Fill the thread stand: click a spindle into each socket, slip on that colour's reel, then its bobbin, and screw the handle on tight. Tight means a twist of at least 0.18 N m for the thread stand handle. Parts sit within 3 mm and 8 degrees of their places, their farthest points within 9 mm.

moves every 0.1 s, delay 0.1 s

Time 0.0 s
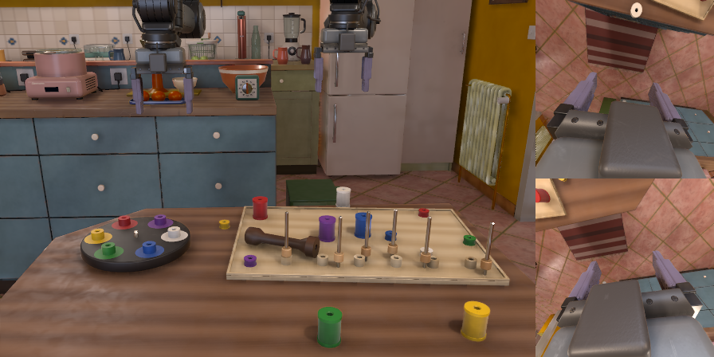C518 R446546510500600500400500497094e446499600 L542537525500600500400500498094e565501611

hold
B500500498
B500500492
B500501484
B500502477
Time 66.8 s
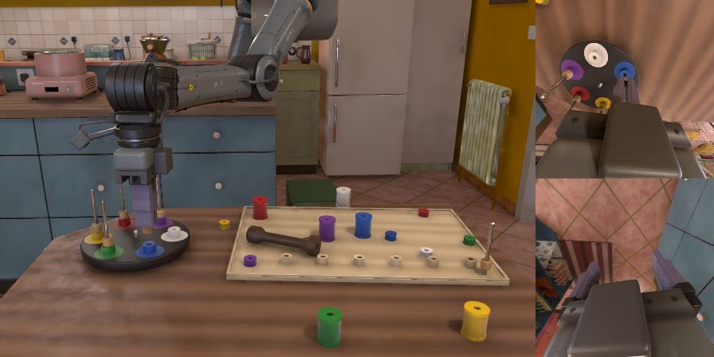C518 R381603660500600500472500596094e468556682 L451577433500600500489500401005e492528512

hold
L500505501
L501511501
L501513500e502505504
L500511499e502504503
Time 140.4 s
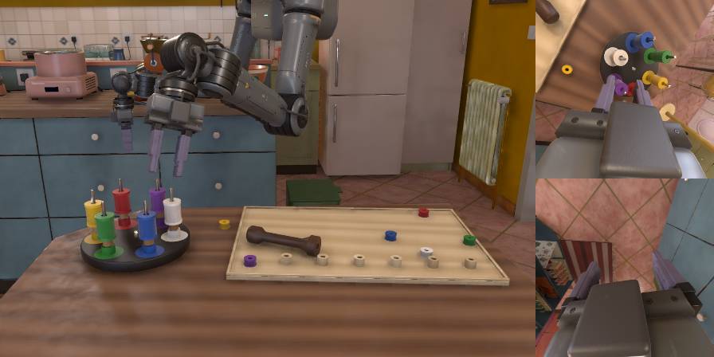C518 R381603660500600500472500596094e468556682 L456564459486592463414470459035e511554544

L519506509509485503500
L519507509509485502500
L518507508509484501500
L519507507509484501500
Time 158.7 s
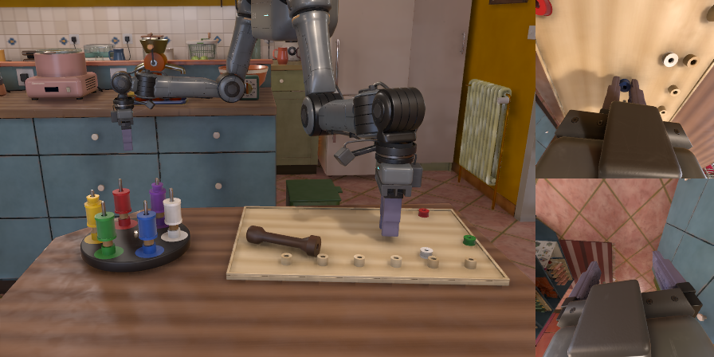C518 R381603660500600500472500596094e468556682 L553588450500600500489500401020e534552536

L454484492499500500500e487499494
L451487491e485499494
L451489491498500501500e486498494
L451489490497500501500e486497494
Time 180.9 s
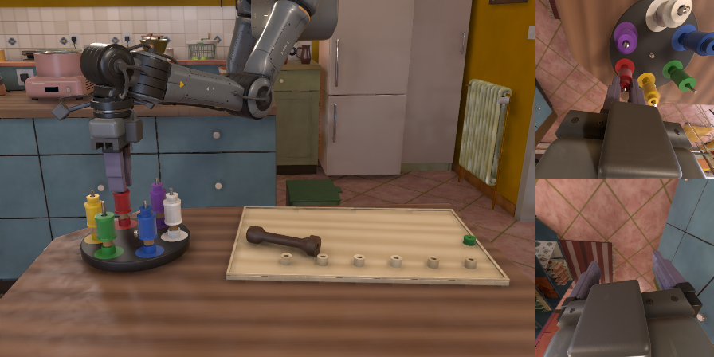C518 R381603660500600500472500596094e468556682 L433572461500600500489500401019e490540528

hold
L500500500500500500516
hold
hold
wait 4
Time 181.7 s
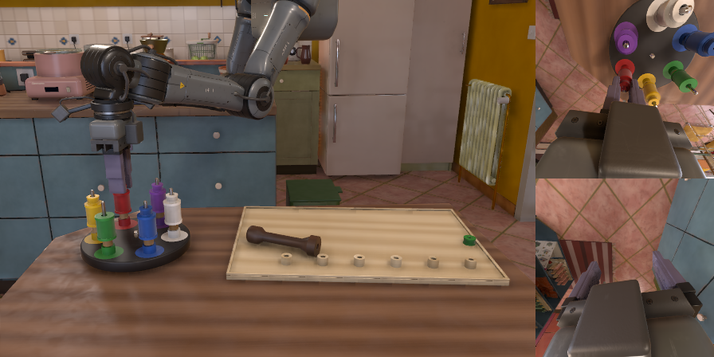C518 R381603660500600500472500596094e468556682 L433572461500600500489500401023e490540528

hold
hold
L500488500500500500494
L503477500499500501500
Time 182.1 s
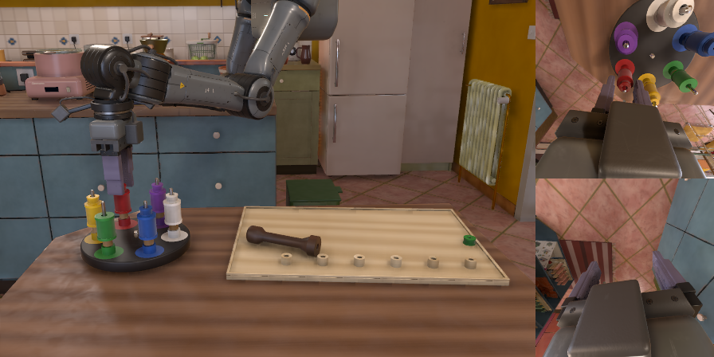C518 R381603660500600500472500596094e468556682 L433572461500600500489500401035e489540528

L517476496494499504500e508508507
L535482494490499506500
L548493494489499506500
L552501493488499505500
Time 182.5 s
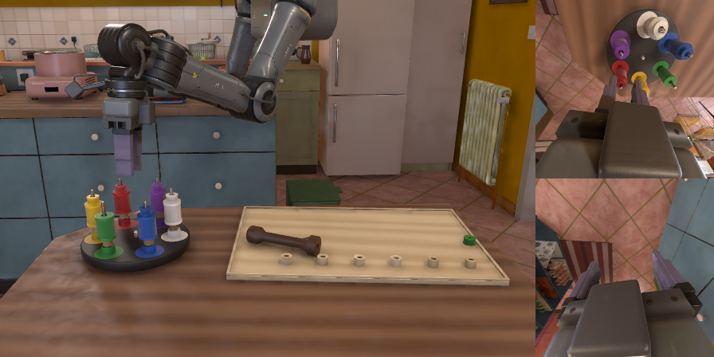C518 R380603660500600500472500596094e468556682 L441563460494599492490491401029e494544531

L553504492490499502500
L553505493494498499500
L554506493496497497500
L554507494497497496500e522508510
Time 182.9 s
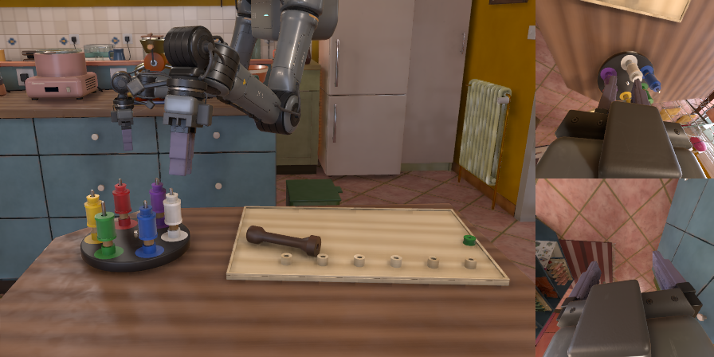C518 R381603660500600500472500596094e468556682 L464564456491597477493477403029e508552539

L555506494498498495500e519506508
L555506494499498495500
L554506495500497494500
L555506496501497494500
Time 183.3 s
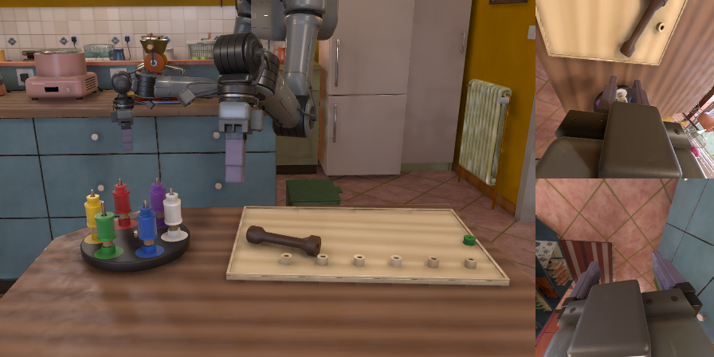C518 R381603660500600500472500596094e468556682 L489566453497596474495474404029e517555543

L555506495501498494500
L554506495502498494500
L554506496504497494500
L555506496505497495500e513498494
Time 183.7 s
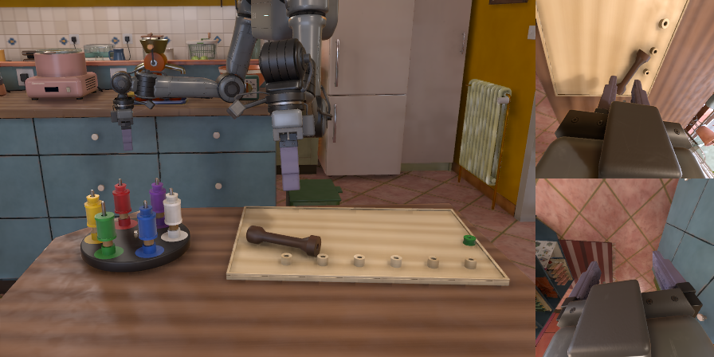C518 R381603660500600500472500596094e468556682 L516570451508597477497477403029e528556543

L555506496506498495500e512497492
L554506497507498495500e515495490
L554506497507498496500
L554506497508498498500
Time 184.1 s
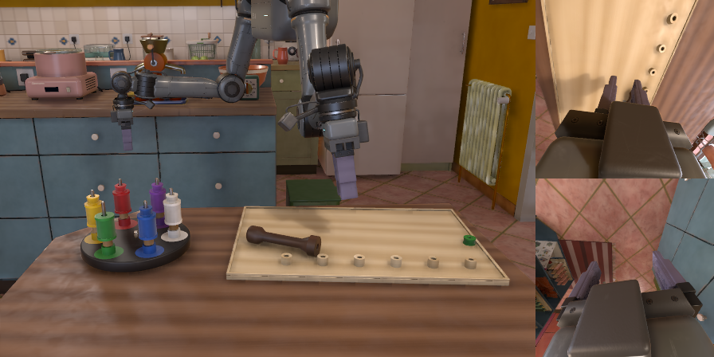C518 R381603660500600500472500596094e468556682 L538572449515598485498485401029e532554540

L553506497508498499500
L553506497508498499500
L553506497506498498500
L553507496503499498500
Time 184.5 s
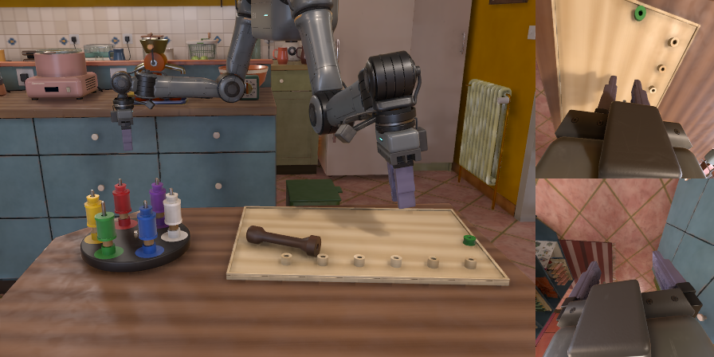C518 R381603660500600500472500596094e468556682 L565575447518598499501499400029e542549532

L551511496
L546515496500499499500
L532518497
L518519498499500499500
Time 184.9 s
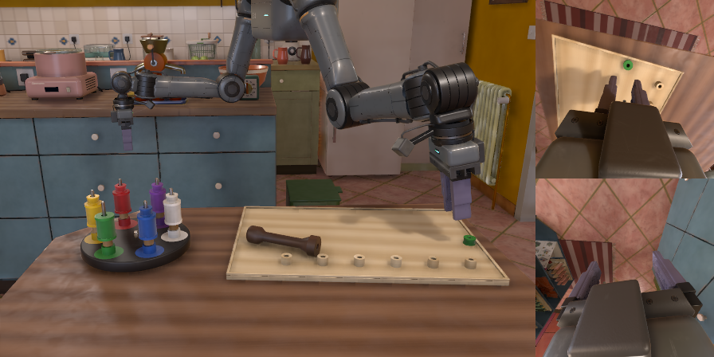C518 R381603660500600500472500596094e468556682 L586581446519598501503501400029e550545529

L507512500
L501504500
hold
hold
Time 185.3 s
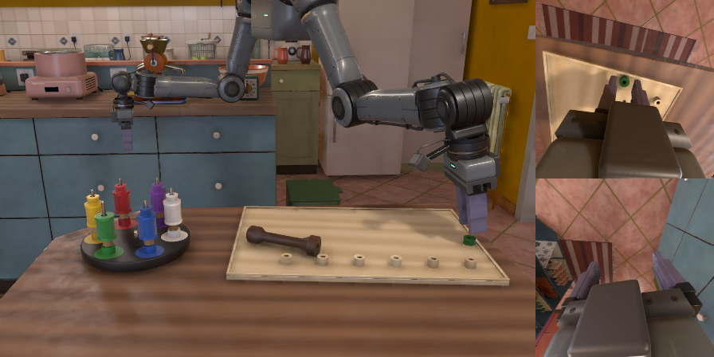C518 R381603660500600500472500596094e468556682 L589585445520598501503500400029e551545530

L499504500
L499510501
L500512501
L500511500500500499485
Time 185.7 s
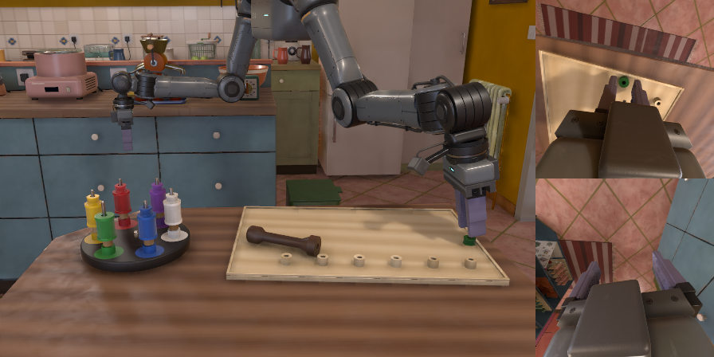C518 R381603660500600500472500596094e468556682 L589587445520598501503500400029e551545530

L500508499
L500504500500500500500
L500501500
hold
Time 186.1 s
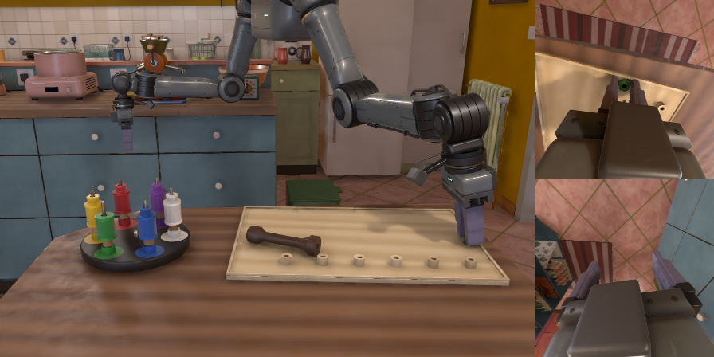C518 R381603660500600500472500596094e468556682 L589591445520598501503500400019e552545531

hold
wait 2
L495491499
L488481499
L474479497500502500500
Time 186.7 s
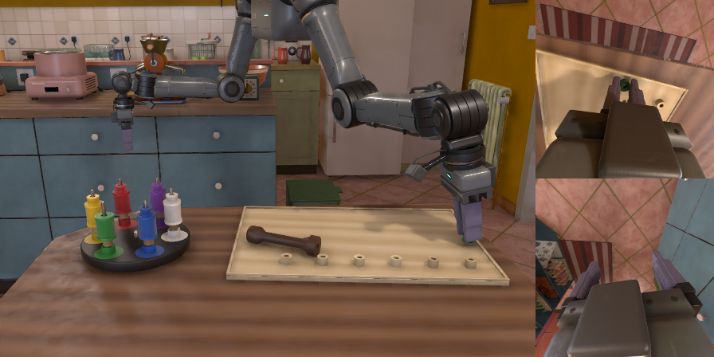C518 R381603660500600500472500596094e468556682 L586586445520598500503500400019e551546531

L460482496500504501500
L451486496501507501500
L449489496501509501500e477505497
L449490495501511501500
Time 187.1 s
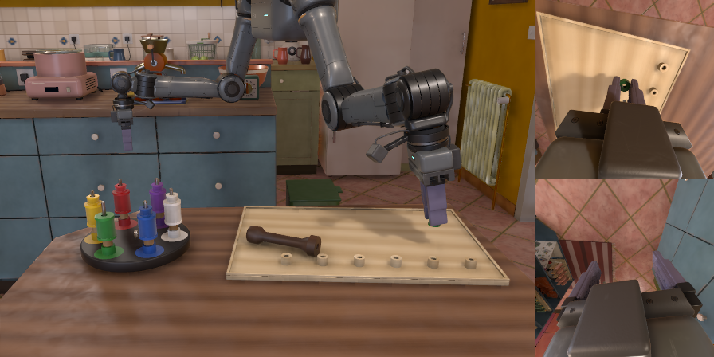C518 R381603660500600500472500596094e468556682 L566580443520598499492500400019e543548530

L448490495500512501500
L448490495500511501500
L448491495501511501500
L449491494500512501500
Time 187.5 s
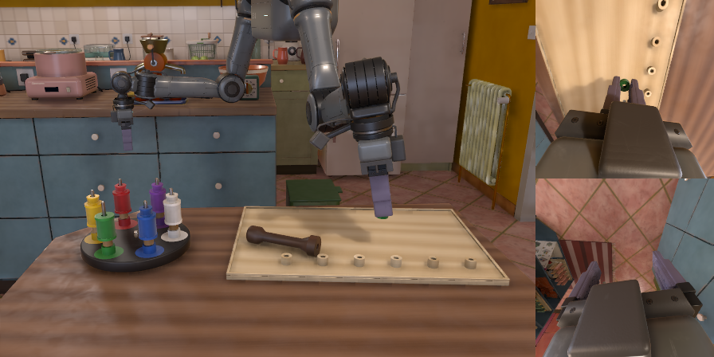C518 R381603660500600500472500596094e468556682 L543575441518598496475501403019e534549529

L449491494500512501500
L448491495500511501500
L448491495499511501500e477497494
L448490495498512501500
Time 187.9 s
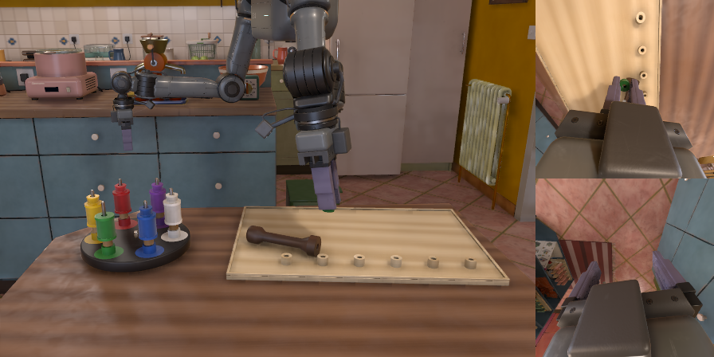C518 R381603660500600500472500596094e468556682 L520571439516598492458499409019e525548527

L448491495499512501500
L449491495499511500500
L449490494499511500500
L448490494500512500500
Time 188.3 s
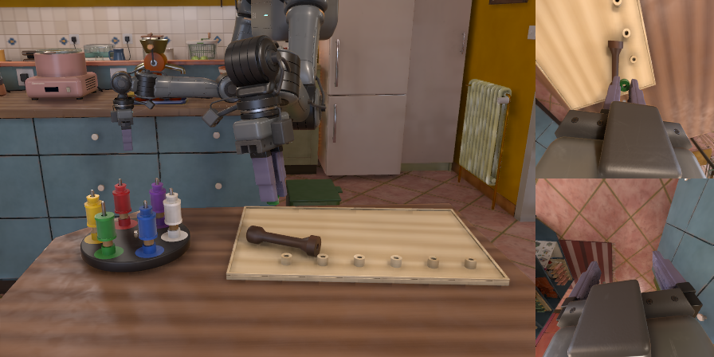C518 R381603660500600500472500596094e468556682 L497567437515598487443498418019e516545523

L448490495501512500500
L449491496501512500500
L449491495501512500500
L448491495500511500500
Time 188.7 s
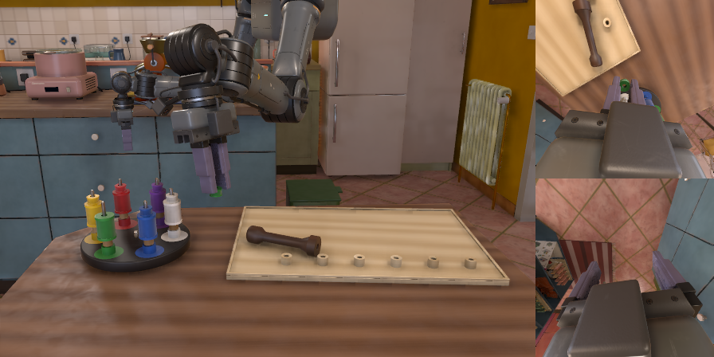C518 R381603660500600500472500596094e468556682 L474563435513598487428500430019e506539517

L448490495499511500500
L448490495499511500500
L449492495500510500500
L450496495500508500500
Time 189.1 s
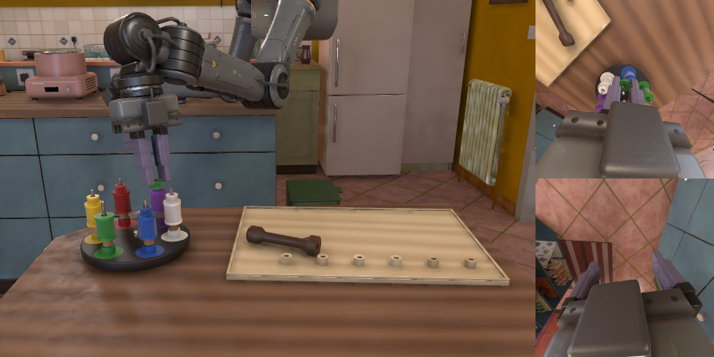C518 R381603660500600500472500596094e468556682 L453559433512598484419500441019e498532513

L452501495499506500500
L466508497
L482514499500501501500
L493511500500501501500
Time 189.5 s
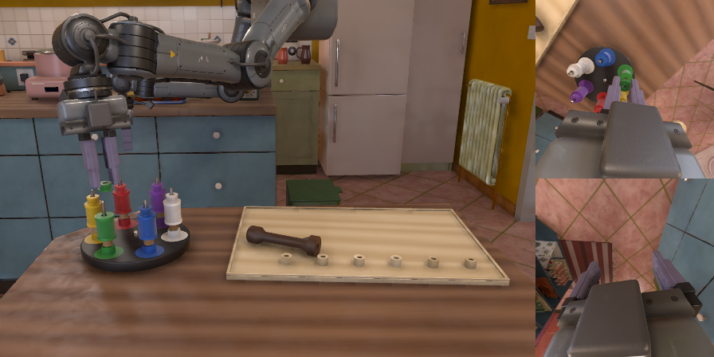C518 R380603660500600500472500596094e468556682 L435562432511598483415500447019e488521508

hold
hold
hold
L500505500
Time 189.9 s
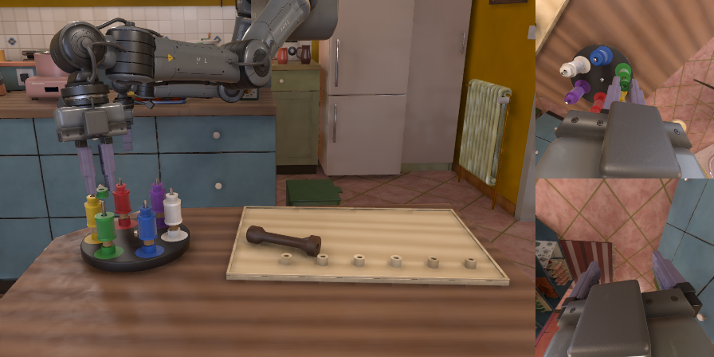C518 R381603660500600500472500596094e468556682 L435562432510598483415500448018e488521508

L500510500
L500511500
L500511500
L500512500
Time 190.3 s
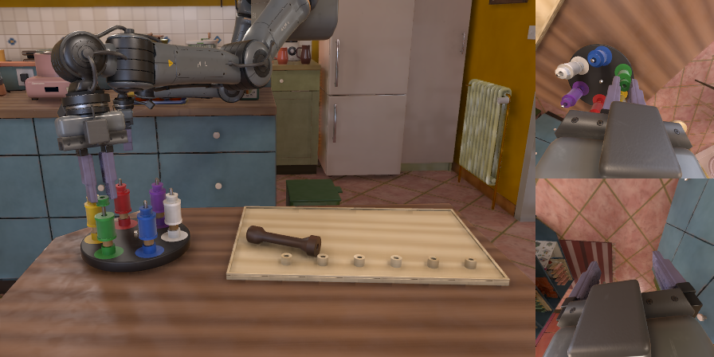C518 R381603660500600500472500596094e468556682 L435566432510598483415500448018e488521508

L500513500
L500509500
hold
hold
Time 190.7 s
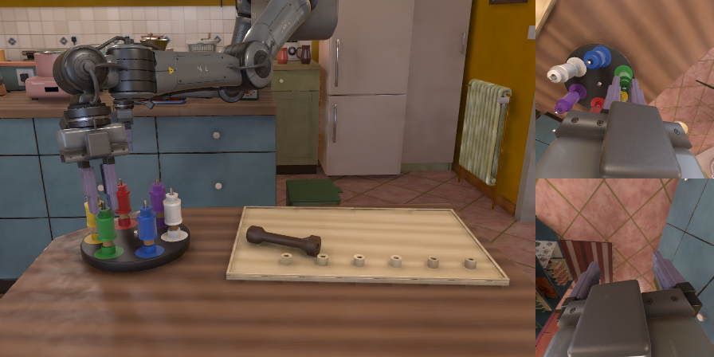C518 R381603660500600500472500596094e468556682 L435571432510598483415500448018e489522509

hold
L500500500500500500516
hold
hold
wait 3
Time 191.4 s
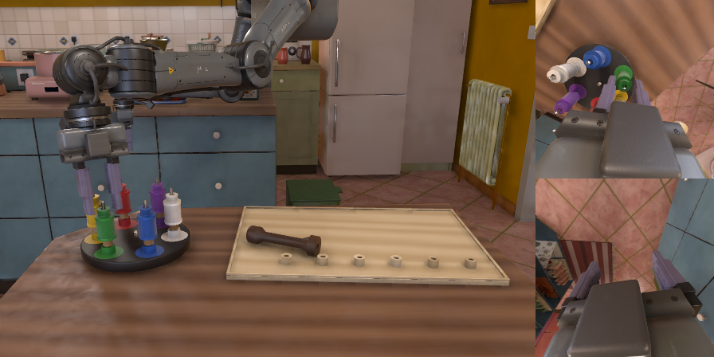C518 R381603660500600500472500596094e468556682 L435571432510598483415500448035e489522509

hold
hold
L500490500500500500513
L502478500
L512471502499497498500
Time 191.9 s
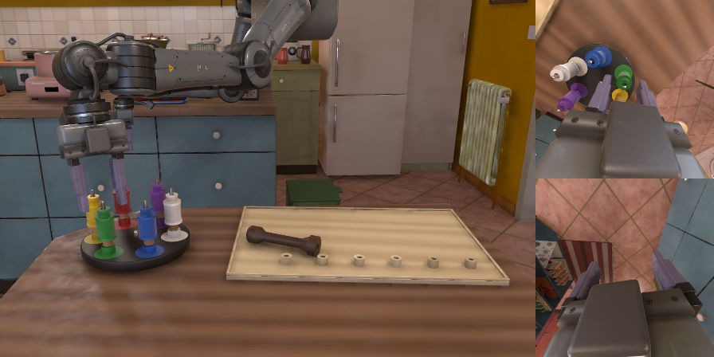C518 R381603660500600500472500596094e468556682 L435567432510598483415500448047e489522509

L525471506498493496500
L538485510497490495500
L547501512496487493500e526524509
L551511513496486492500e530525510
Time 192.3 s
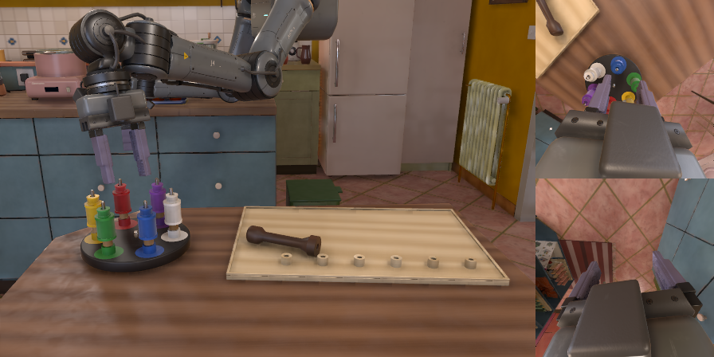C518 R381603660500600500472500596094e468556682 L450559435520596480423503436047e497530511

L551514512495486492500e534524510
L550515512494486492500
L550515513494486492500
L550516512493487492500e548511505
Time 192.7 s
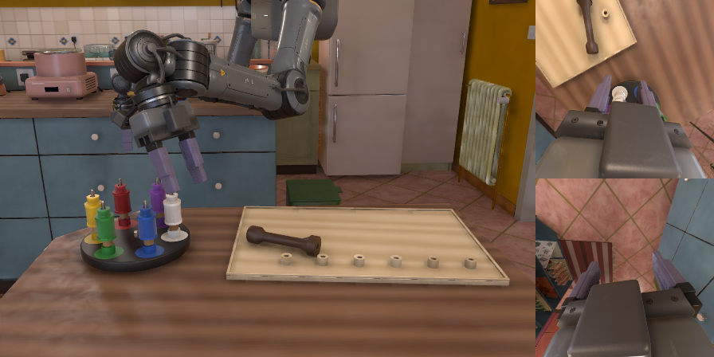C518 R381603660500600500472500596094e468556682 L470564440533592478437504423047e509538514

L549517512493487492500e553506503
L545520511493488493500e547502503
L539523510494490494500
L526522507496494496500
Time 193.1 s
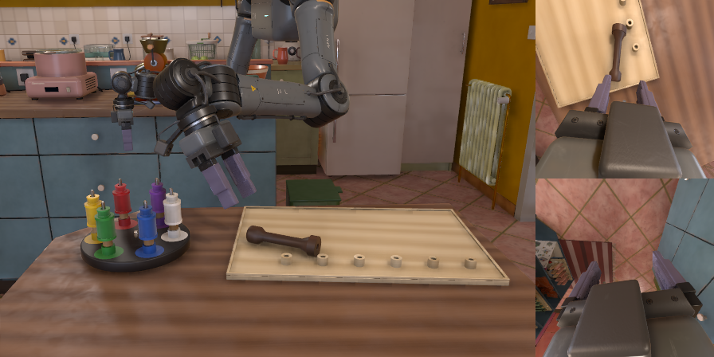C518 R381603660500600500472500596094e468556682 L491573445548585476453501412047e530541517

L513519503499497499500
L505511501500499500500
L501503500
hold
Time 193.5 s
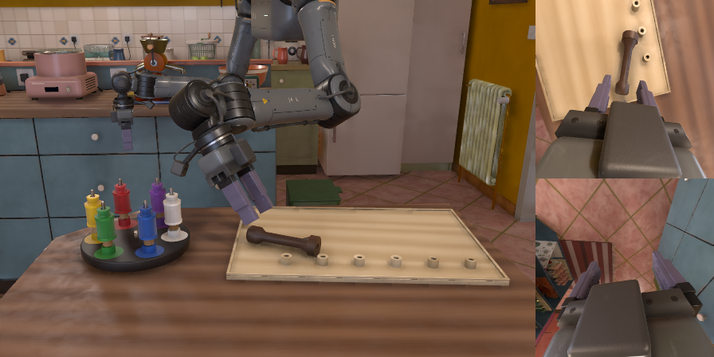C518 R381603660500600500472500596094e468556682 L497579446550583476457500410047e537542519

hold
L499509500
L499519500
L500524501
L500523501500500500472
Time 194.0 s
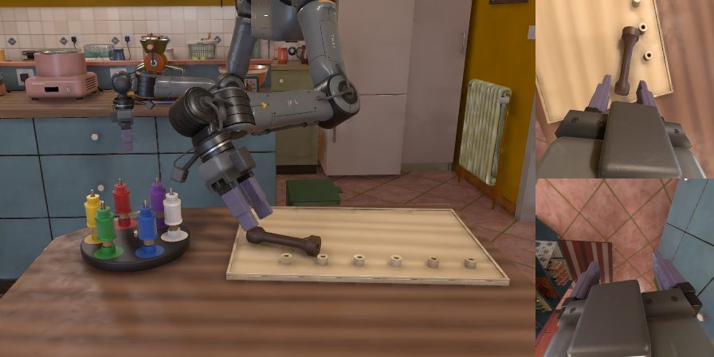C518 R381603660500600500472500596094e468556682 L496585446550583476457500410047e536543520

L500515500
L500507500
hold
hold
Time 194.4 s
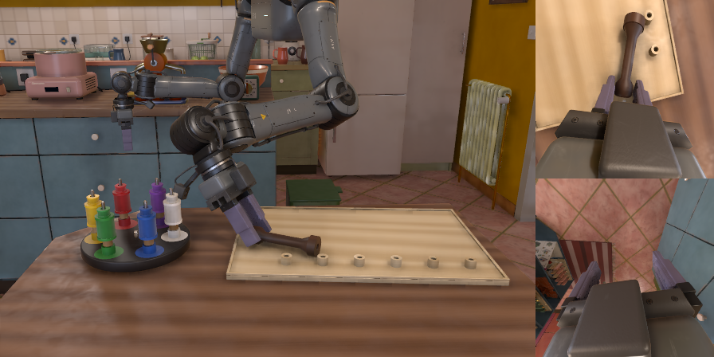C518 R381603660500600500472500596094e468556682 L496590446551583476457500410030e536543520

hold
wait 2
R500498500 L500499500
R500491500e500491500 L500492500e500491500
R500483500e500482500 L500483500e500482500
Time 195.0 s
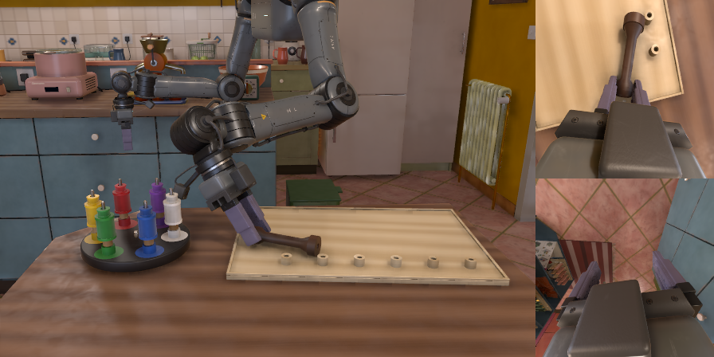C518 R381601660500600500472500596094e468555682 L496589447550583476457500410030e536542520

R500477500e500478500 L499476499e500478500
R500475500e500479500 L500474500e501479500
R500477500e500480500 L500476500e501479500
R500479500e500480500 L500479500e500480500
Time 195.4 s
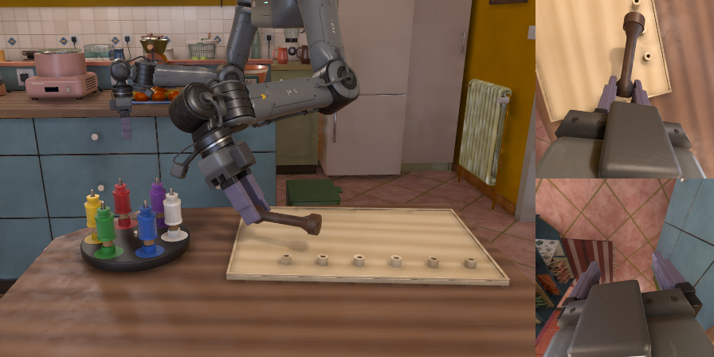C518 R381591660500600500472500596094e468545682 L496578446550583476457500410030e536532520

R500482500e500480500 L500483500e500480500
R500489500e501482500 L500489500e500482501
hold
hold
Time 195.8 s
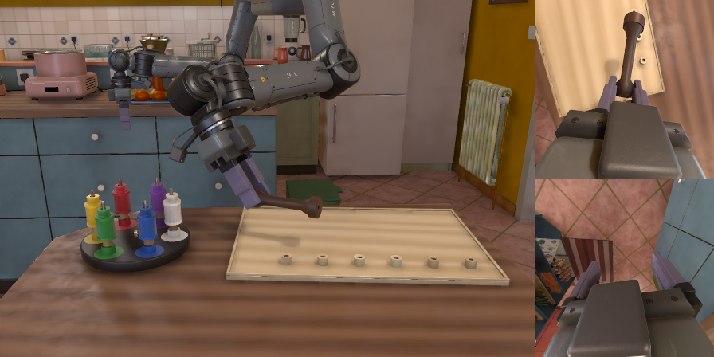C518 R381585660500600500472500596094e468538682 L496573446550583476457500410030e536525520

hold
hold
hold
L496488500498499501500
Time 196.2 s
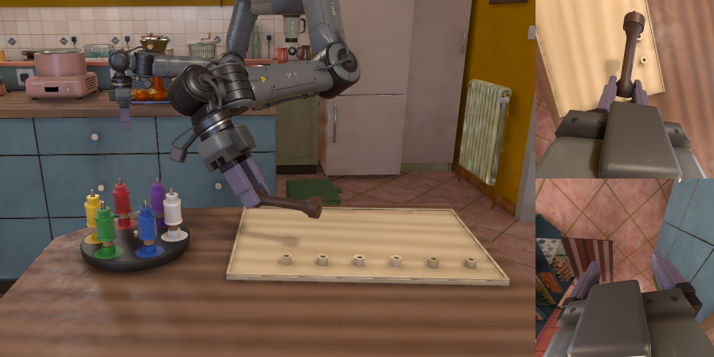C518 R381586660500600500472500596094e468539682 L496573446550583476457500410030e536526520

L491478500497498504500
L484475499494496508500
L478478499491494512500
L477481499490493514500
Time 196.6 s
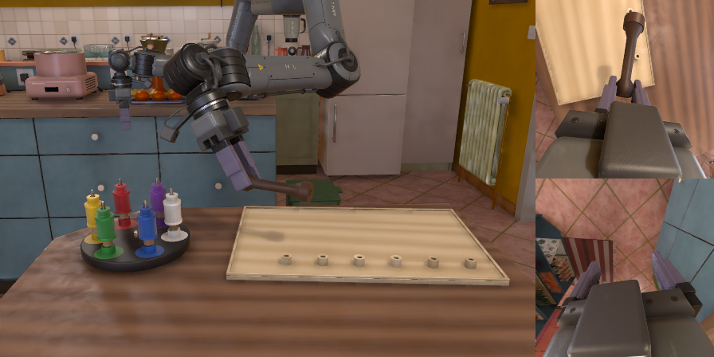C518 R381586660500600500472500596094e468539682 L491564446544585472461490408030e536525520

L478484499490493514500
L479485499491493514500
L478485499491493515500
L478484499492493516500
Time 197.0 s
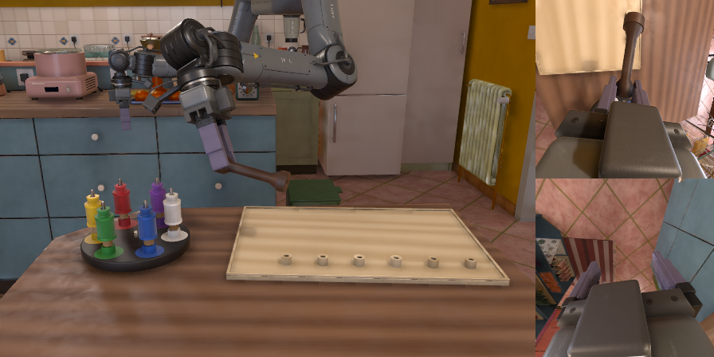C518 R381586660500600500472500596094e468539682 L480556446525589462479467408030e534527522

L478484500493493516500
L478484499493493516500
L478485499494493516500
L478485499494493516500
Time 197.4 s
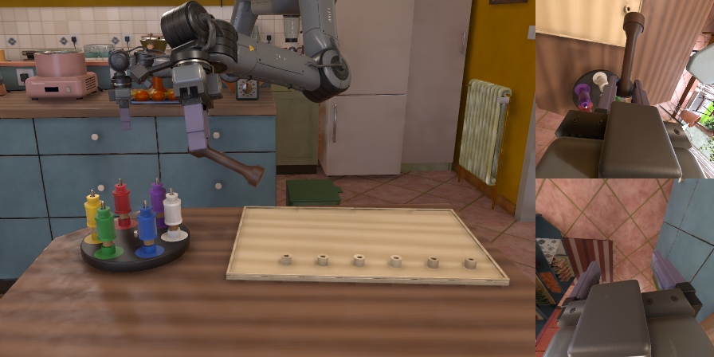C518 R381586660500600500472500596094e468539682 L471550446509589456496456410030e532529524

L478484500495493516500
L478484500496493517500
L478484500496493517500
L478484500497493517500
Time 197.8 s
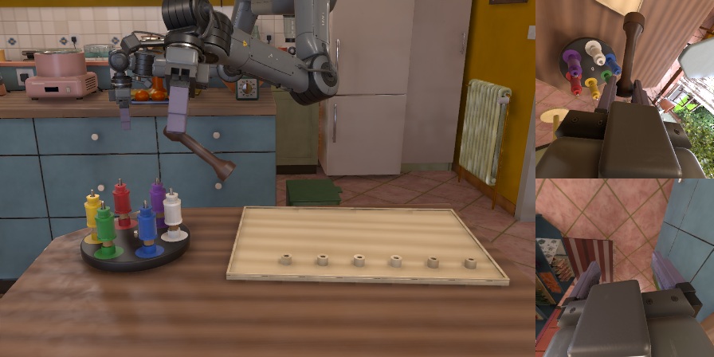C518 R381586660500600500472500596094e468539682 L461543446492586450518452414030e526532529

L478483499498493518500
L478483499498494518500
L479485500499494517500
L479492501500494517500
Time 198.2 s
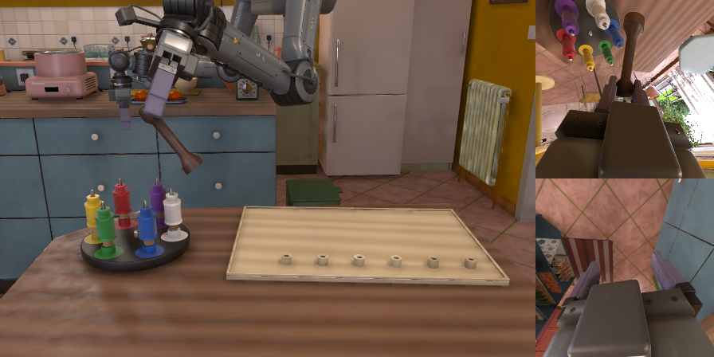C518 R381586660500600500472500596094e468539682 L451535446472579446541459419030e512535537

L479499500500495518500
L484509500500495518500e451500546
L489518500501495518500e446492550
L494522499502495518500
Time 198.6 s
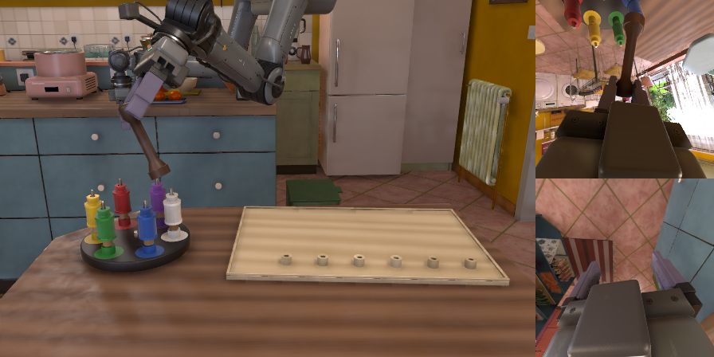C518 R381585660500600500472500596094e468539682 L444537446457571444556472422030e497535550

L495523500502495518500
L495527500503496518500
L496531501503497516500
L497529501502498511500e477478498
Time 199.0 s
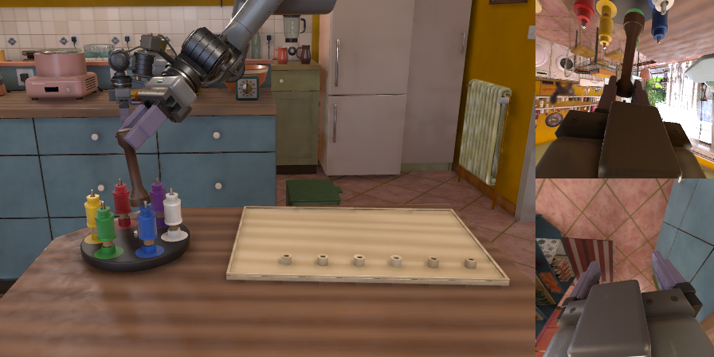C518 R381585660500600500472500596094e468539682 L441548446442560444565493425030e471522566

L500526501502499506500e492491495
L501515501501500503500e498498496
L500504500e499500499
hold
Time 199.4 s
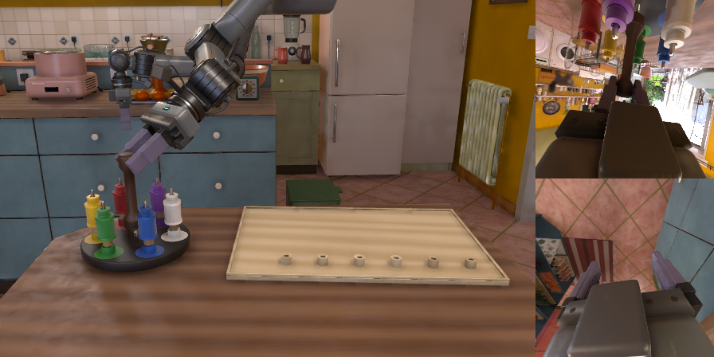C518 R381586660500600500472500596094e468538682 L441557446438555445567500425030e464516565

hold
L501500500
hold
L501503500
L502507501
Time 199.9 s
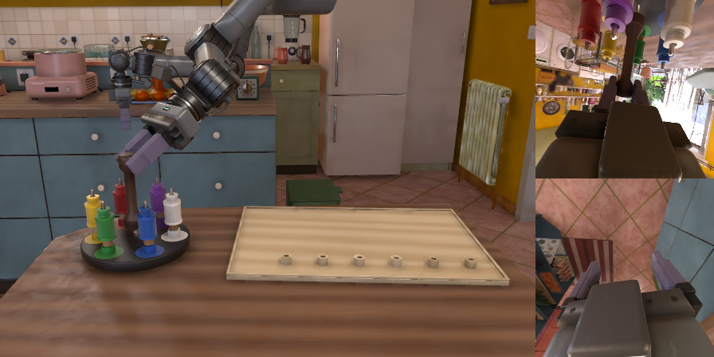C518 R381585660500600500472500596094e468539682 L441557446438556445567500425030e464516565

L502510501
L501511501
L501509500
hold
